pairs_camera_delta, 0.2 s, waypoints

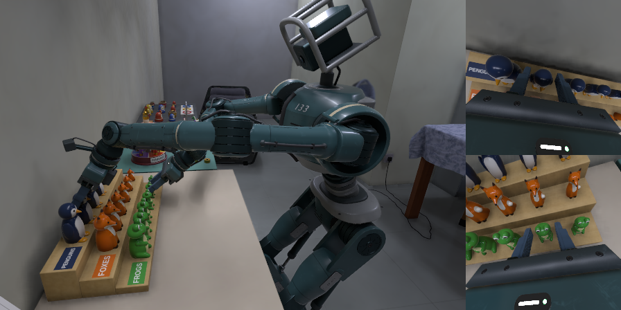R -287 110 1020, -77 62 13, -15 -38 91, 45. L -402 112 762, -58 78 23, -15 -38 91, 50. Base. Camera 558, 3 -92 -38

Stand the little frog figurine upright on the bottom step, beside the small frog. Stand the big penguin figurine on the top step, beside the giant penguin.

R: position x=+8 y=-34 z=-13 rotation rx=+0.2 ry=-0.2 rz=+0.0 | L: position x=+19 y=-35 z=-12 rotation rx=+0.0 ry=+0.0 rz=-0.1 | base forward=+0 left=+0 turn_left=+0.0
